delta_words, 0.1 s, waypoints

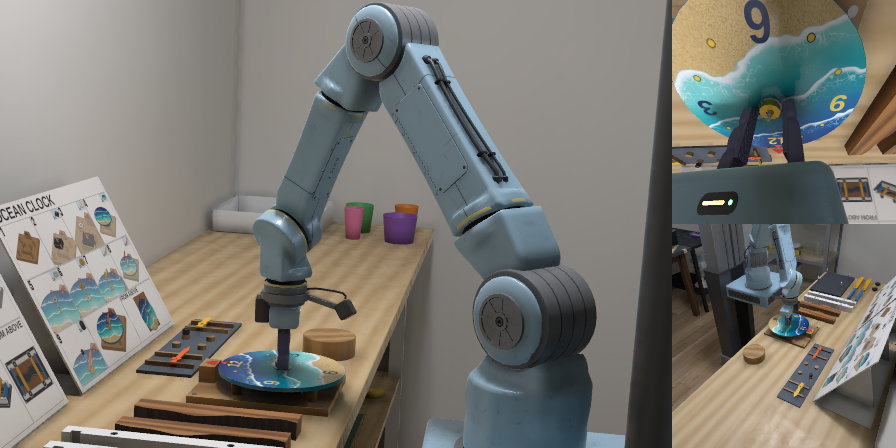R -57 476 1595, 0 100 0, 1 0 -100, 32. Base. Camera 534, 1 17 99, 100 -5 0

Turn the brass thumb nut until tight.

R right 9 away 4 ccw 40 B500499500
